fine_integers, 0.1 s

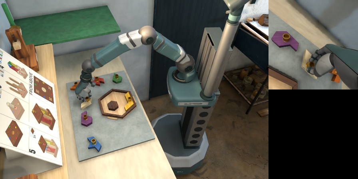R 666 149 63, -29 -5 -96, 94 18 -30, 16, tips 15 32 124, 24 62 125, 6 64 125. Base. Camera 377 1042 1058, 0 -69 -72, -100 1 -1
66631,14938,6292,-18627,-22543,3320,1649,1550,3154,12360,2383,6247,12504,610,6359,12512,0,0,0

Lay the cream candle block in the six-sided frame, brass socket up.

66828,14424,7418,-20006,-19928,3073,149,1536,3786,12172,2287,5750,12411,595,5846,12310,12,0,0
